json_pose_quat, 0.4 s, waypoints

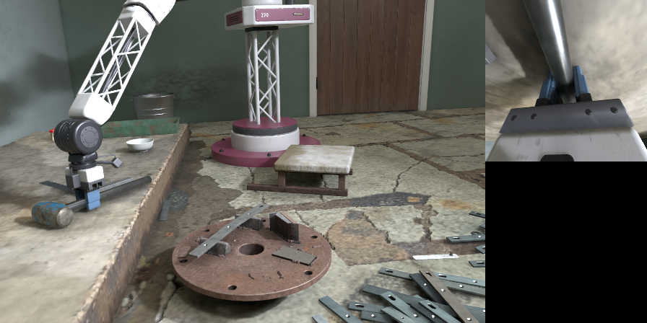R 756 -818 16, 4 0 -100, 76 65 3, 25. Camera 1886 -723 404, -92 29 -27, 31 95 -5
{"arm": {"position": [0.756, -0.818, 0.016], "rotation": [0.019, 0.417, 0.909, 0.009], "gripper": 0.025}}

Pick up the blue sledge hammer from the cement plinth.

{"arm": {"position": [0.758, -0.818, 0.042], "rotation": [0.063, 0.417, 0.895, 0.144], "gripper": 0.000}}
